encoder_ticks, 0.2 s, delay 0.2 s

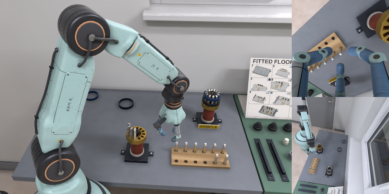R joints 57 15 119 7 43 -86, 225 -344 1030, 2 0 -100, 92 40 2, 37, tips 0 -26 147, 23 13 147, -22 13 147. Torso joints 314. Base. Camera -472 -295 1755, 78 5 -62, 6 -100 -1
2701,2218,3405,2132,2534,1066,37,0,-26,147,23,13,147,-22,13,147,314,0,0,2048

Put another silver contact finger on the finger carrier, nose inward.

2750,2318,3292,2123,2553,1543,37,0,-26,147,24,13,146,-22,13,147,314,0,0,2048
